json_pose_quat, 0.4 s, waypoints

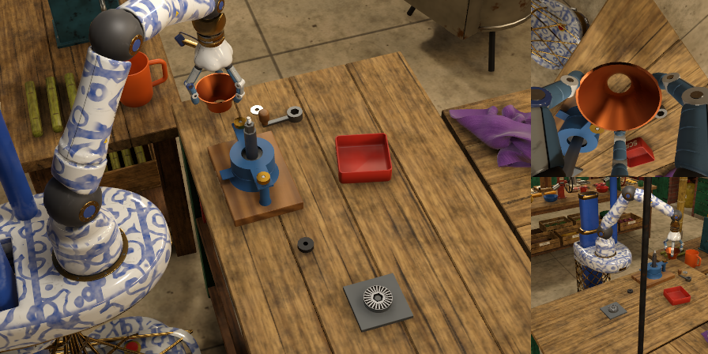R 421 313 932, 0 0 -100, 98 22 0, 90, tips 0 -57 147, 44 25 146, -44 26 146. Base. Camera 179 -1192 2295, 15 66 -74, 96 -27 -5
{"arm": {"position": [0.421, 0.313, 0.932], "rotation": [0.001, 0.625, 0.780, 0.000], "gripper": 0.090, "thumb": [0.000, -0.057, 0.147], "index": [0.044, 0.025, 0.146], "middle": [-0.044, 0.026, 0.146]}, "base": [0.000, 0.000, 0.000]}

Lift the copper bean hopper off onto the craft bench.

{"arm": {"position": [0.416, 0.345, 0.862], "rotation": [-0.002, 0.698, 0.716, 0.004], "gripper": 0.075, "thumb": [0.000, -0.050, 0.147], "index": [0.035, 0.019, 0.145], "middle": [-0.036, 0.020, 0.146]}}
